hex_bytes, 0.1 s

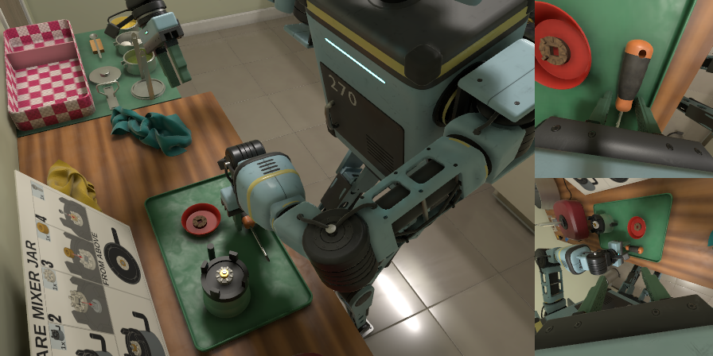R -175 504 748, 38 79 -48, -50 61 61, 60. L -29 802 599, 0 100 -1, 90 0 43, 40. Base. Camera 821, 2 73 68, 100 -2 0

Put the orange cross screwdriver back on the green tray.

80080080080080080074A800800800800800800A24800800800
